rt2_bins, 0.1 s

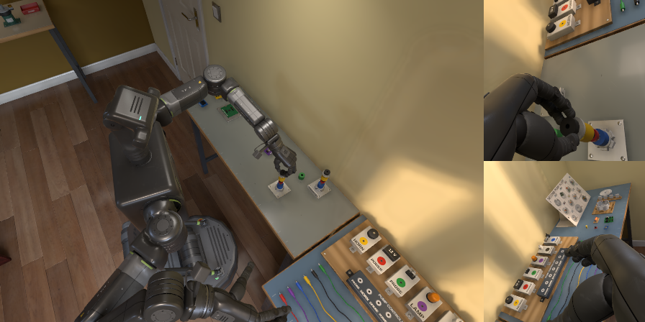R 206 -463 1320, 79 29 -54, 32 -95 -4, 96, tips 15 -12 123, 21 106 124, 4 106 125, -13 107 122, -28 104 102. L 486 -36 1006, 0 1 -100, -63 78 1, 18, tips 15 -30 124, 24 -63 126, 6 -62 125, -10 -43 56, -22 -42 50. Base. Camera 126 -534 1962, 19 53 -83, 94 -34 -1

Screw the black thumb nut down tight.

0 128 128 128 128 128 128 0 128 128 128 128 128 128 128 128 128 128 128 128 128 128 128 128 128 128 128 128 101 246 128 130 128 128 128 128 128 127 128 128 127 127 128 128 128 128 128 128
